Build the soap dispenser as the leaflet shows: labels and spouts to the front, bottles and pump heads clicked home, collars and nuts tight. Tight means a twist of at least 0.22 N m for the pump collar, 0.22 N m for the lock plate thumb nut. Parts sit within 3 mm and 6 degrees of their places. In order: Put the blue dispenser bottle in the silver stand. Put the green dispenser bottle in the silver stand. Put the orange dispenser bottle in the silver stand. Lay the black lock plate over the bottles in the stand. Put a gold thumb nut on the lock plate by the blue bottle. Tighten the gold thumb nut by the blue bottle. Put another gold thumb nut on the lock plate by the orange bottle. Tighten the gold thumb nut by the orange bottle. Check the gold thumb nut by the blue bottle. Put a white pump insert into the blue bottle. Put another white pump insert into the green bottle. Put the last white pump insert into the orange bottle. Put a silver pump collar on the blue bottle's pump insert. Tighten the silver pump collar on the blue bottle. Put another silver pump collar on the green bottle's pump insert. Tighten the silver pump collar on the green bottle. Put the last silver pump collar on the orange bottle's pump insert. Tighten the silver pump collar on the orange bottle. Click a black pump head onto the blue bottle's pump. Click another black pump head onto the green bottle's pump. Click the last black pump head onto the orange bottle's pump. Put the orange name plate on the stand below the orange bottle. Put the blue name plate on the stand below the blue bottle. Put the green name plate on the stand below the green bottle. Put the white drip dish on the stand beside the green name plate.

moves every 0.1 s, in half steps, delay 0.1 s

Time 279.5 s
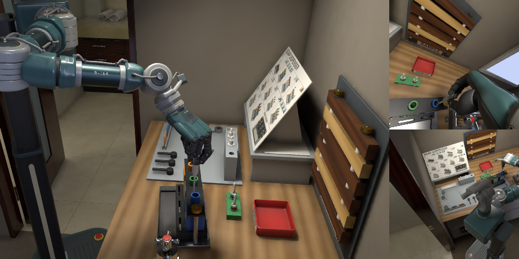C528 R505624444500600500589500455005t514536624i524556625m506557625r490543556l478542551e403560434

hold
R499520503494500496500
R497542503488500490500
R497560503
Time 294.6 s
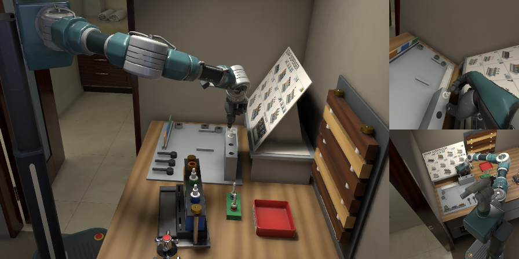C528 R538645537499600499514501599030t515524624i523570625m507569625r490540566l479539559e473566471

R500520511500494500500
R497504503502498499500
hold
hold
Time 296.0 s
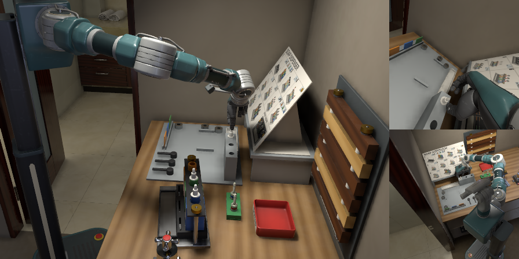C528 R539649541499600500507500600030t515524624i523570625m507569625r490540566l479539559e477569477

R498542501498500501500t500504500i500496500m500496500
R499534503i500496500m500496500
R496518501t500504500i500495500m500495500
R496504500t500503500i500495500m500495500
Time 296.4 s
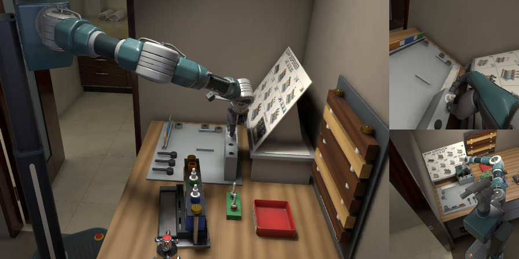C528 R539658541499600499507501600023t515528624i523566625m507565625r490540566l479539559e477573480

Rt500503500i500495500m500495500
Rt500503500i500495500m500495500
Rt500503500i500495500m500495500
Rt500504500i500495500m500495500
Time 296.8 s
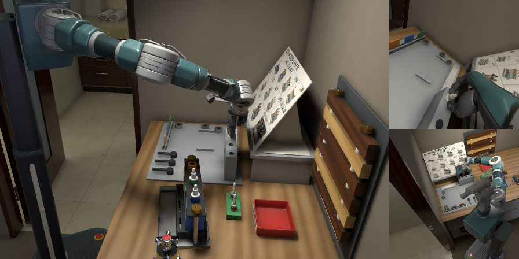C528 R539658541499600499507501600014t515531624i523560625m507560625r490540566l479539559e477573480

Rt500504500i500495500m500495500
Rt500499500i500500499m500495500
Rt500502499i500498499m500499499
Rt501508497i499495498m499498498r500500499l500500499
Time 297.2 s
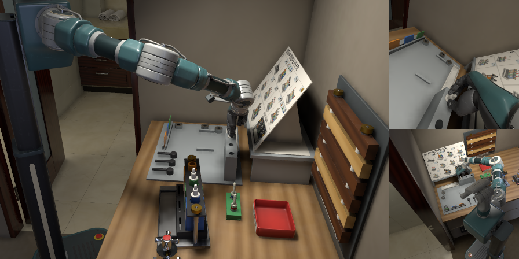C528 R539658541499600499507501600008t515533625i524557626m507555626r490540566l479539559e477573480

Rt501512497i499494499m499497498r500500497l501500497
hold
R496488501i499494498r500500497l501501497
R496468501i499493497m500496498r500500497l501501498
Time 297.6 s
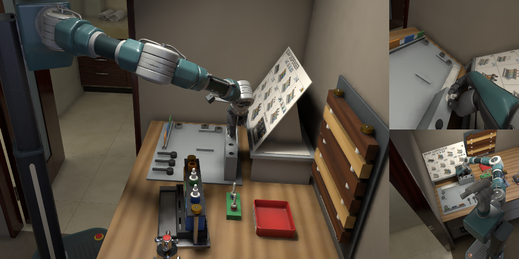C528 R539658541499600499507501600006t515535624i524557626m506555625r490540563l479539557e477573480

R496444501l500500498
R496424501r500500497l500500498
R494412502t501510497i498493498l500500498e494462483
R496408501r500501497l500501498e495460487
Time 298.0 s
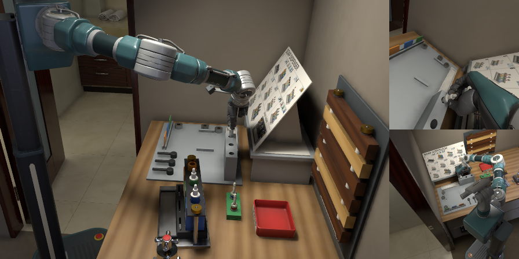C528 R539648541499600499507501600005t515535624i525556625m506554625r490540560l479540554e476569476

R492416495500502500500l500501498e490464478
R484432480500508500500t501511496e480472469
R470446456500520500500i498492497r499501498l500501499
R454456430500532500500l500501499
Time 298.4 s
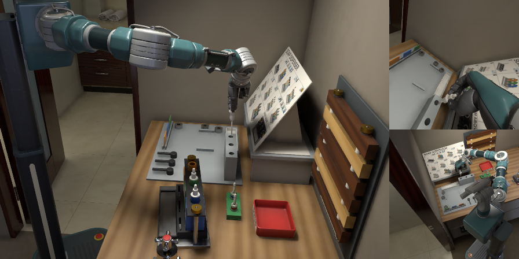C528 R538630539499600499509501600005t515535624i524557626m506554625r491541558l479541552e473560471

R440464409500540500500t501512496m500496498r499501499
R435468403500544500500t502512496i498491497r500502499
R435472401500544500500
R435478403500544500500
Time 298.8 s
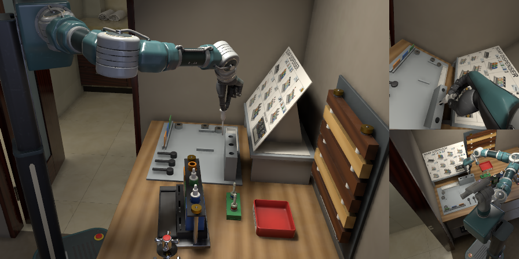C528 R527622520500600499537501593005t515535624i524556626m506554625r490542556l478542551e454560451

R435486401501546502500e382540442
R434490399501546502500
R436498400500544500500
R439508407498542501500
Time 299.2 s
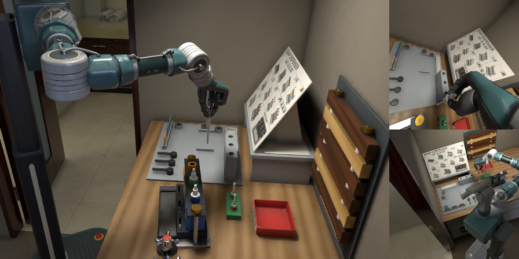C528 R512618495500600500569500572005t515535624i524556626m506554625r490543556l478542551e422570436

R452516429498534501500e417524489
R470526454498522501500
R485526478501510502500
hold
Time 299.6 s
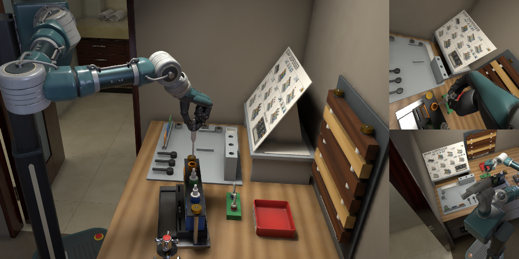C528 R503622482500600499583500556005t515535624i524556626m506554625r490543556l478542551e409573435

R500504500498500501500
R499500503
hold
R499510503503500497500
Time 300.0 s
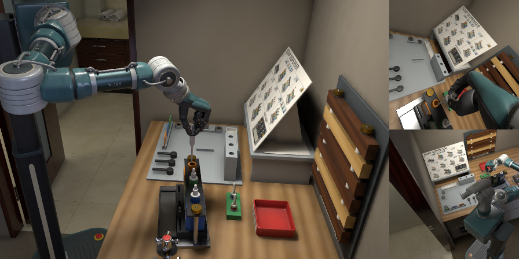C528 R503624481499600499583501555005t515535624i524556626m506554625r490543556l478542551e408573434

R498530501508500493500
R497550499510500492500i497490496
R497566499
R498568501e504508500
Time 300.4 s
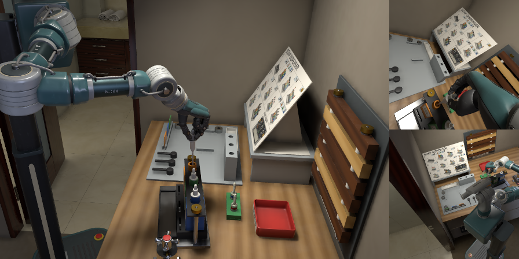C528 R503630481503600504583495555005t515535624i524556626m506554625r490543556l478542551e406574434

R499556503
R500542504
R499534503
R497532503
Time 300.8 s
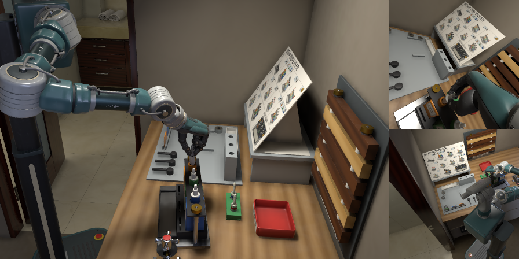C528 R503642481503600505583495555005t515535624i523556626m506554624r490543556l478542551e408575435

R497534503
R498528501
hold
R497502503
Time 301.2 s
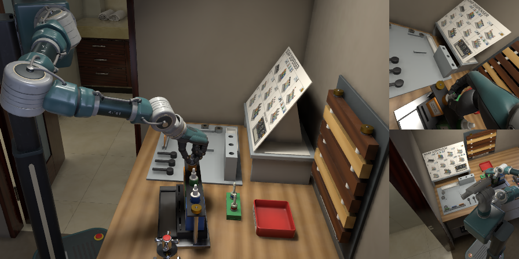C528 R503650481504600505583495555005t515535624i523556626m506554624r490543556l478542551e410574435

hold
hold
Rt501506498i499495498m500498499
R499500503t501500500i500499500m500499500
Rt500499500i500501500m500501500
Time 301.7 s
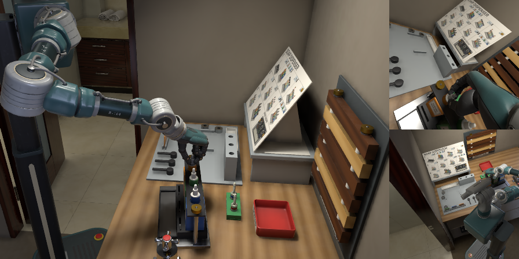C528 R503650481504600505583495555006t515535624i523557626m506554625r490543556l478542551e410574435

Rt500498500i500502500m500502500
R497500503t500498500i499502500m500503500
Rt500497500i499502500m500504500
Rt500492500i500509499m500512500r500498504l500499503
Rt500494500r500499504
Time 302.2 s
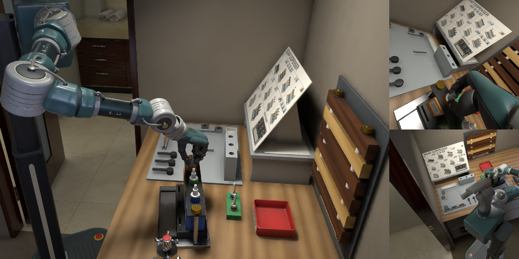C528 R503650481503600504583495555011t515532624i523560626m506557625r490543556l478542551e411574435

Ri501506500m500507501r500498507l501498506
Rm500502501l500499503
Rr500500503l500500503
Rr500500502l500500502
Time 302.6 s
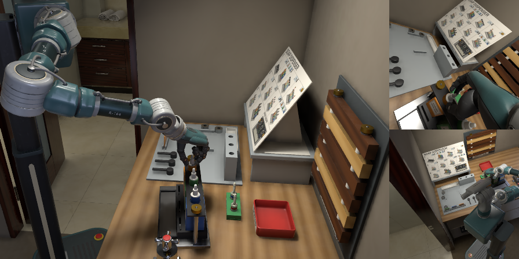C528 R503650481503600505583495555026t515526624i524568626m506567625r490541563l478540556e410574435

R499488503t500495501i500505500m500506500r500500502e494508500
R499466503t500490501i500510500m500510500
R500446511500498500500r500500502l501500501
R503436525500494500500
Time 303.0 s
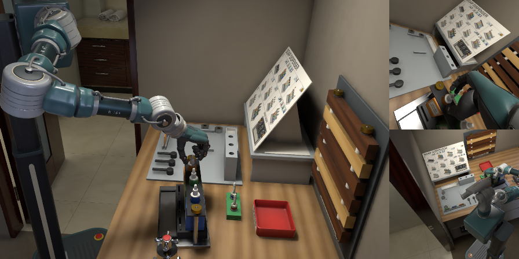C528 R503645481504600505583495555040t515520625i524574626m506574625r490541565l478540558e409575435

R510444548500490500500
R518464575498484501500l500499501
R524490598498478501500e579484511
R529512611498476501500
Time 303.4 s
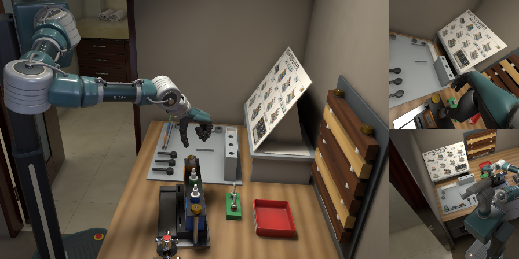C528 R505636490503600504579495561046t515516625i524577626m506577625r490541566l479539559e414572435

R529524617498474501500
R528530620498474501500
R528532618498474501500
R525534617498474501500
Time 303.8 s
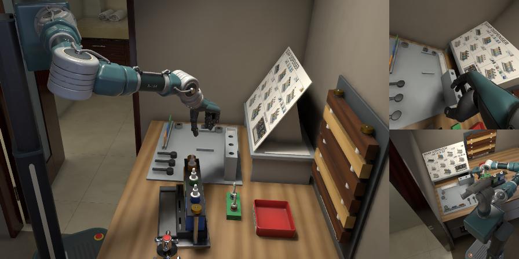C528 R513641518501600503564497577047t515516625i524578626m506577625r490541566l479539560e445564445

R525536617500474500500
R524536615500474500500
R524538615499474498500
R524542613497474499500
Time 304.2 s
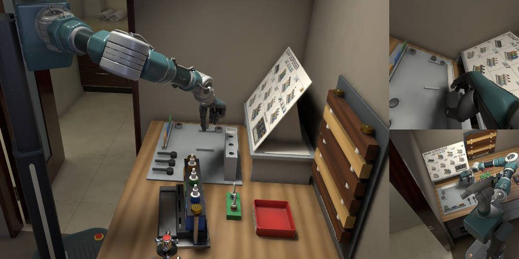C528 R518648539499600502550498587047t515516625i524578626m506577625r490541566l479539560e463561459

R524544613497476499500e565542597
R524544613499476498500e551556596
R524548609500476500500e543562603
R524548609499476498500
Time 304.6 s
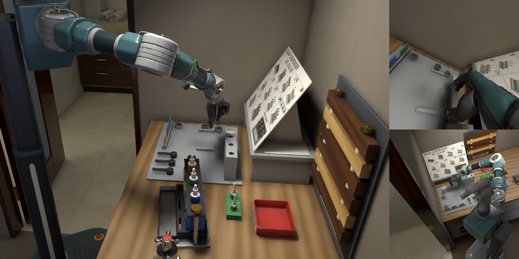C528 R524658564499600501532500595047t515516625i524578626m506577625r490541566l479539560e479569481

R523550607499476498500
R524550604499476498500
R521546588499480498500
R513532563499486498500
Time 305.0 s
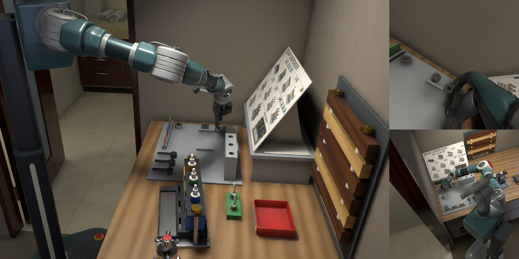C528 R531671590498600500512500599047t515516625i524578626m506577625r490541566l479539560e484587512

R507518536499492498500
R501506513499496498500
hold
hold
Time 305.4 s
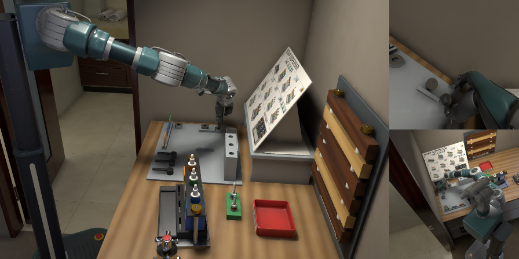C528 R532675597499600499506501600047t515516625i524578626m506577625r490541566l479539560e483590519

hold
R496516501
R496534500t500504500i500496500m500497500
R494540500t500509500i500491500m500491500
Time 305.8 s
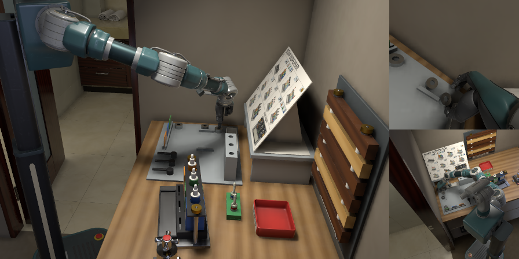C528 R532677596499600499507501600046t515516625i524577626m506577625r490541566l479539560e482593521

R496532501t500504499i500497499m500498499
R496518500t501512498i499494499m500494499r500500498l500501498
R496504500t500504500i500495500m500496500r500499500l501500500
Ri500496500m500496500
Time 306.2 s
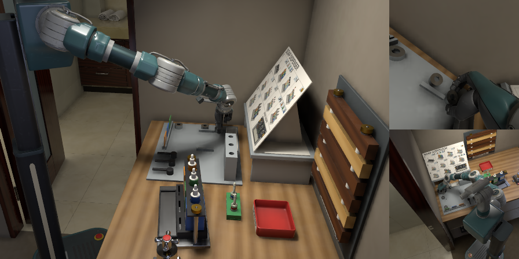C528 R532683597499600500507501600031t515525624i523571625m506571625r490541565l478539559e480596523

Rt500502500i500499500m500499500l500500501
Rt501514496i499496498m500497498r500501498l500501498
Rt502523493i499491497m500492497r500500497l500500497
Rt503524492i499488497m500490496r500500497l501500497
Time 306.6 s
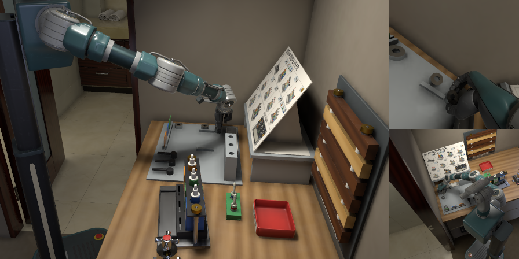C528 R532683596499600499507501600029t515526624i524571625m506569625r490540565l479539558e480596523

Rt503523492i498486496m500488496r500500497l501500498
R496494501i498486497r500500497l501501498
R496480500r500500497l500500498e507484495
R497462499t502523493r500500497l500500498e511470485
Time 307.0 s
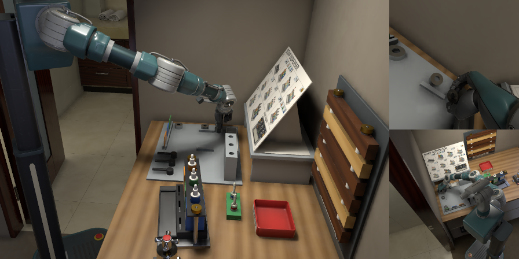C528 R532683597499600499507501600028t515527624i524570625m507569625r490540562l479540556e480596523

R497436493e515458466
R496414484500496500500r500501497l500501498e516446453
R495398470502492499500e517438442
R494392457500490500500
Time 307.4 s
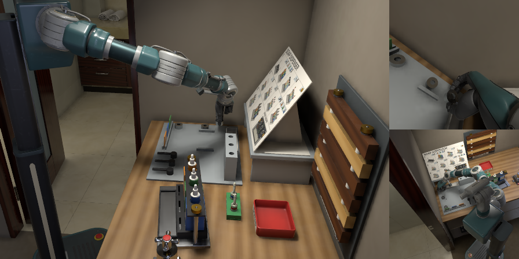C528 R532668594500600500505500600028t515526624i524570625m507568624r491540558l479540553e485583512

R497390452500488500500r499501499l500501498
R496390450500488500500
R496390450498488501500e499446451
R496390450499488503500r500501499e494446455
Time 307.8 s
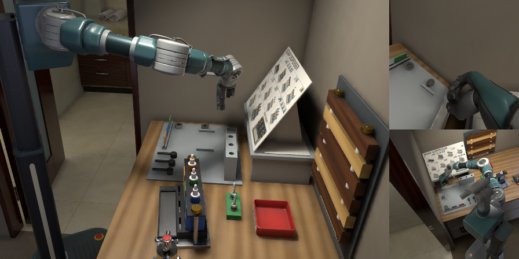C528 R532648584500600500498500600028t515526624i524570625m507568624r490541557l478541551e485574501

R496392450501488502500e490452457
R498392449500488500500
R497392448498488501500
R497392448498488501500
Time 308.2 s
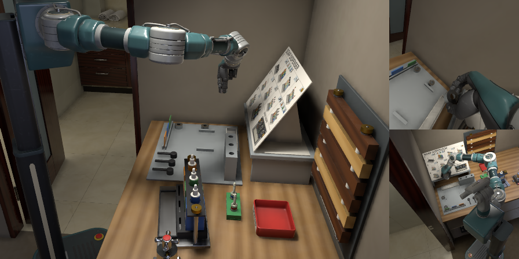C528 R533624573500600500489500599028t515526624i524570625m507568624r490542556l478541551e483562490

R497396448500488500500
R497404452500488500500e492466484
R497424463499490503500e493472492
R497448475498494501500e497480499
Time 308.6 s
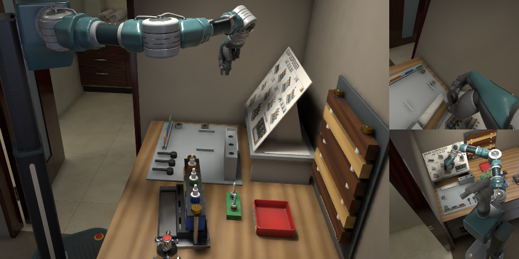C528 R533602562500600500480500598028t515526624i524570625m507568624r490542556l478541551e480555484

R496474489498496501500
hold
hold
hold
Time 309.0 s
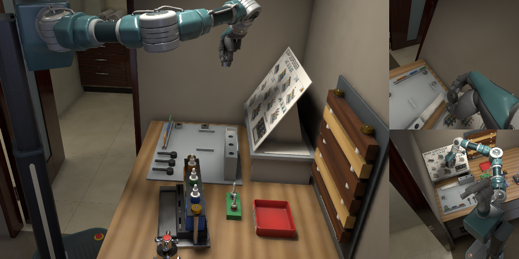C528 R533595558500600499477501597028t515526624i524570625m507568624r490542556l478541551e479552483

R496500501
hold
B498497497
B491490486
B481480471
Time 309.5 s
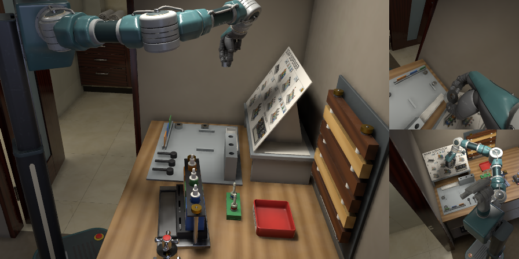C528 R533595558500600499477501597028t515526624i524570625m507568624r490542556l478541551e479552483

Rt503524492m499490497r500501500 B472470458
B467464449
B464462445
B465463447
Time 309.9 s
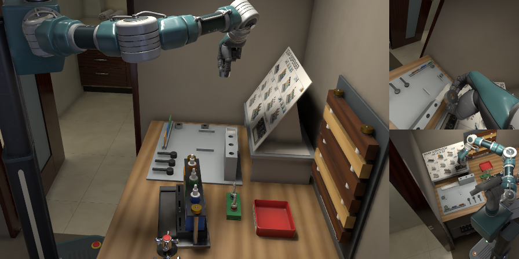C528 R526595517500600499490501600028t516526624i524570625m506568625r490543556l478541551e460552445

B469467454
B476475464
B485485477
hold
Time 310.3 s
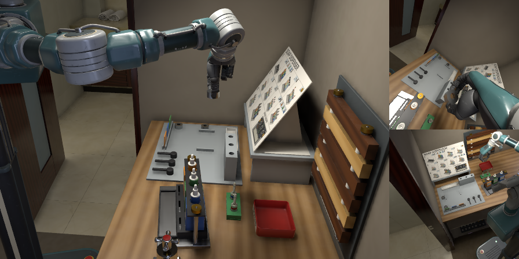C528 R515595480500600499503501600028t516527624i524570625m506568625r490543556l478541551e443552422

hold
hold
hold
hold
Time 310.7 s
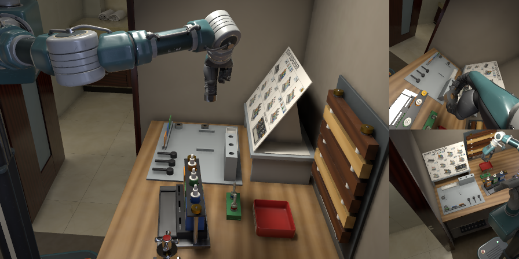C528 R515595481499600499504501600028t516527624i524570625m506568625r490543556l478541551e444552423

hold
hold
hold
hold
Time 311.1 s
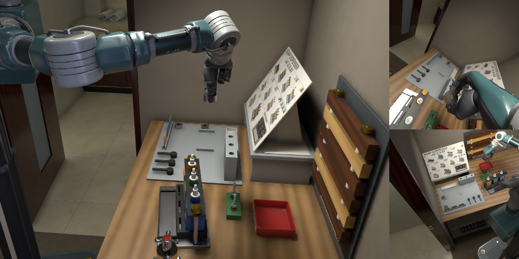C528 R515595479500600499504501600028t516527624i524570625m506568625r490543556l478541551e443552422

hold
hold
R496504500e501508502
R496514501e501518502
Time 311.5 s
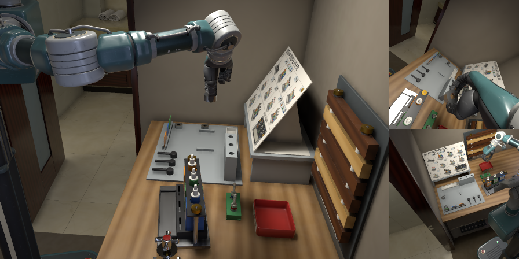C528 R515595480499600499504501600028t516527624i524570625m506568625r490543556l478541551e443552422

R497526503e503530503
R497536503e501538502
R496546501e503548501
R496548501e503548501
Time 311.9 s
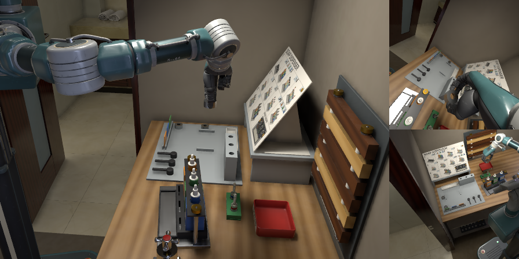C528 R515601480499600499504501600028t516527624i524570625m506568625r490543556l478541551e443558422

R496548501e503546501
R496536501e501540502
R497536503e501540502
R497536503e503542503
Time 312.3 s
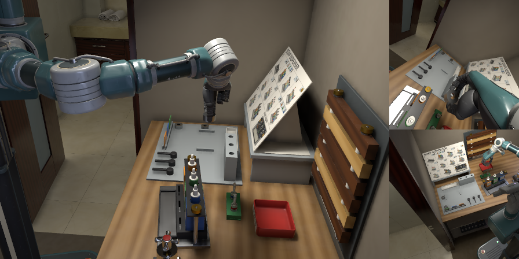C528 R515612479499600499504501600028t516527624i524570625m506568625r490543556l478541551e443570422

R497536503e503540503
R496534501e501538502
R496538501e501542502
R498544501e503548503
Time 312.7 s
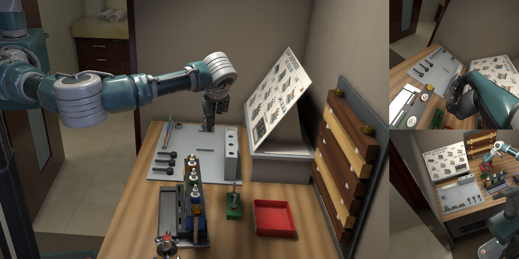C528 R515620480499600499504501600028t516527624i524570625m506568625r490543556l478541551e443576422

R498542501e503544503
R497538503e501542502
R497540503e501544502
R496542501e501546502
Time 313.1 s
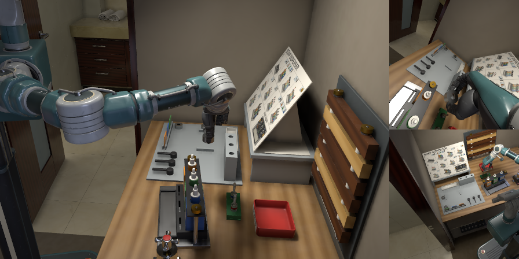C528 R515630480499600499504501600028t516527624i524570625m506568625r490543556l478541551e443588422

R496544501e501546502
R496544501e503548501
R496538501e503542501
R496530501e501534502
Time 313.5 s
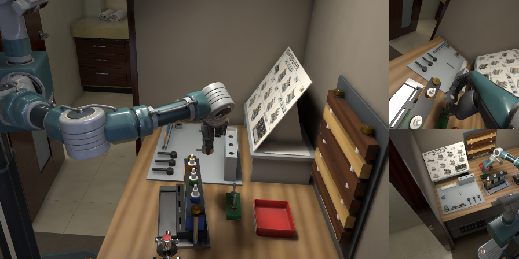C528 R515640479499600499504501600028t516527624i524570625m506568625r490543556l478541551e443597422

R497526503e501536504
R499520503e501534504
R498510501
R496504501t501524492i498486496
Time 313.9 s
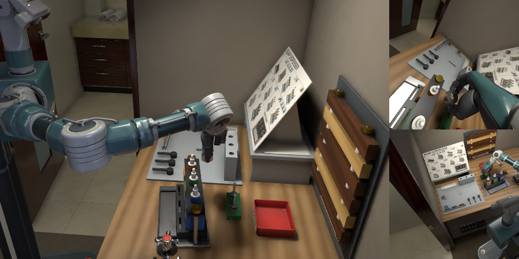C528 R515645480499600499504501600028t516527624i524570625m506568625r490543556l478541551e443602422

hold
hold
R497496499
R494482483500496500500
